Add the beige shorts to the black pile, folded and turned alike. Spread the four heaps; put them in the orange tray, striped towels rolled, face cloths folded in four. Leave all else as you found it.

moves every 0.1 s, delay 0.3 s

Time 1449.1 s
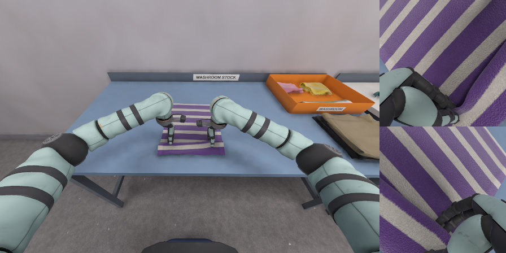C547 R523617335500592460501540592043t512511604i519568606m503565605e585579291 L477619336499584445498445416000t514470605i518457606m503459605e418573294 E500534

R500491495513500500500
R499492494511500500500
R499493494510500500500
R500494493510500499500
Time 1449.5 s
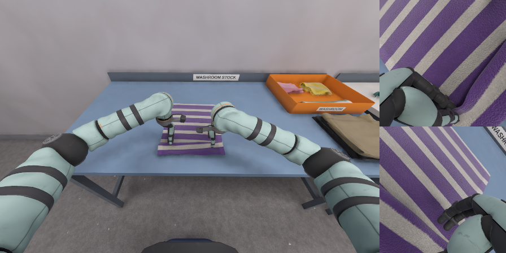C547 R523615335500598481502519598047t513510604i518569606m504569605e590580288 L477619336499584445498445416000t514470605i518457606m503459605e418573294 E500534

R500494490512500499500
R500495486513500500500
R500495484514500500500
R499495485515500499500
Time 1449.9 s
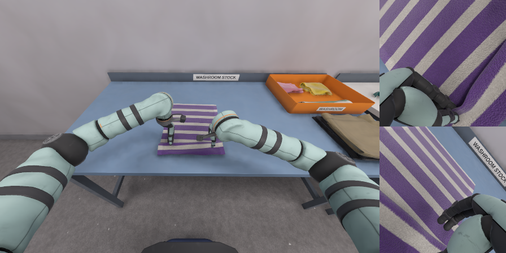C547 R523612334500600498502502600046t512510604i518569605m503569605e592582286 L477619336499584445498445416000t514470605i518457606m503459605e418573294 E500534

R499498488514500499500
R500502490513500500500
R500502491513500500500
R500503491514501499500
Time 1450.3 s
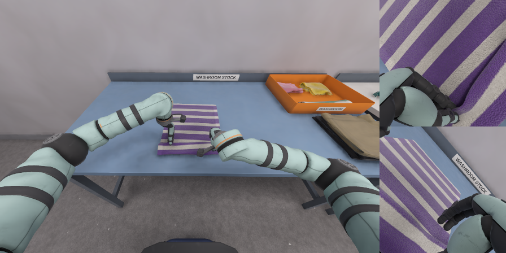C547 R523610329500598519501481598046t512510604i518569605m503569605e595585282 L477619336499584445498445416000t514470605i518457606m503459605e418573294 E500534

R499509491516501499500
R499512491516500500500
R499508494510499500500
hold
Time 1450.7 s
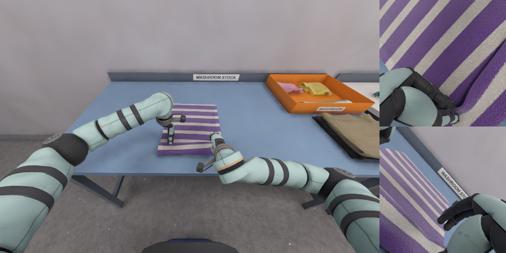C547 R523611325501592539502461592046t512510604i518569605m503569605e596591278 L477619336498584445498445416000t514470605i518457606m503459605e418573294 E500534

R500499499
hold
hold
hold
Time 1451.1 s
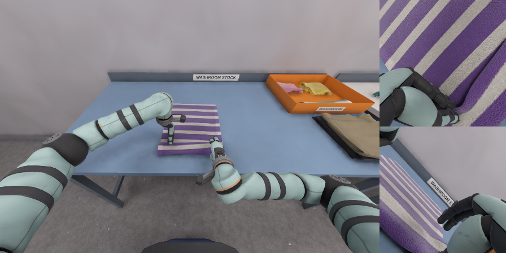C547 R523615324501585553501447585046t512510604i518569605m503569605e597594275 L477619336498584445498445416000t514470605i518457606m503459605e418573294 E500534

hold
R500498500
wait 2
R499499499
hold
R500497501497500500500
R500494503492500500500
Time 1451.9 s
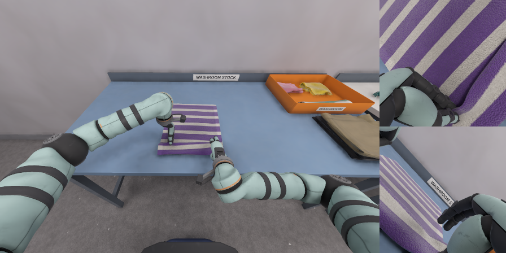C547 R523615324501585553501447585046t512510604i518569605m503569605e597594275 L477619336498584445498445416000t514470605i518457606m503459605e418573294 E500534

R500492505489500500500e498490509
R500492505487500500500e498489510
R500491505487500500500e497490509
R500491505487500501500e496491509
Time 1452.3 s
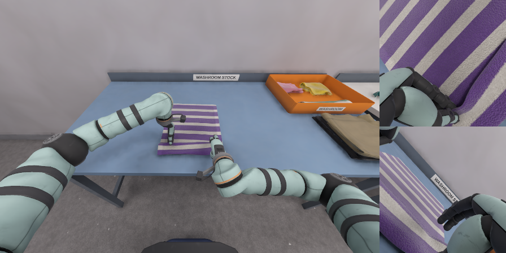C547 R523614325501589546501454589046t512510604i518569605m503569605e597593276 L477619336498584445498445416000t514470605i518457606m503459605e418573294 E500534

R500493506487500501500e496490509
R500496508486500500500e495489509
R500497509485500500500e494488510
R500498510485500500500
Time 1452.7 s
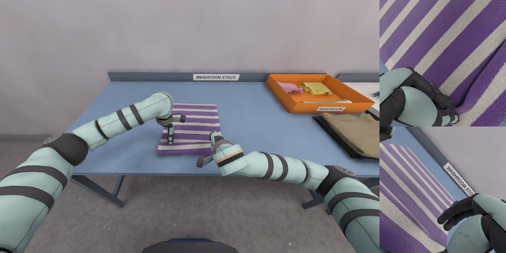C547 R523611327500596527502473596046t512510604i518569605m503569605e596589280 L477618336498584445498445416000t514470605i518457606m503459605e418573294 E500534

R500498510485500500500
R500497510485500501500
R500498510485500501500 Li496528483
R500498510486500500500
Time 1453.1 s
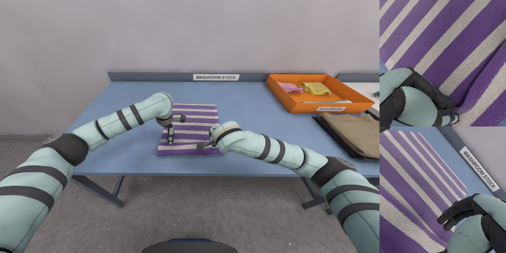C547 R523611331501600504501496600046t512510604i518569605m503569605e593584284 L477619336498584445498445416000t514470605i518457606m503459605e418573294 E500534

R500499509486500500500
R500501507486500501500
R500503506487500501500
R500503506488500500500
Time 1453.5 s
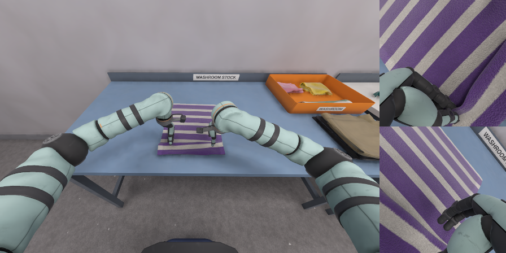C547 R523611335500598481502519598046t512510604i518569605m503569605e590580288 L477619336498584445498445416000t514470605i518457606m503459605e418573294 E500534

R500504505487500500500
R501504505487500500500
R500506504489500500500
R500511503493501500500
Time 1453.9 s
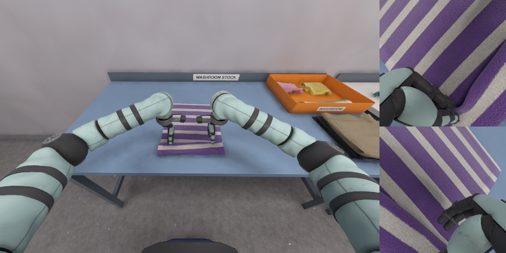C547 R523613337499592460501540592046t512510604i518569605m503569605e585577291 L477619336498584445498445416000t514470605i518457606m503459605e418573294 E500534

R500511501497500500500
hold
hold
hold
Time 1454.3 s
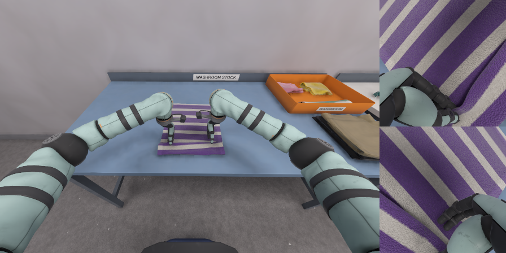C547 R523617339499585447502553585046t512510604i518569605m503569605e580576293 L477619336498584445498445416000t514470605i518457606m503459605e418573294 E500534

R500499498t500505500i500495500m500495500
R500500498501501500500
R500500498502501500500t500505500i500495500m500495500
R500499497502500500500t500504500i500495500m500495500
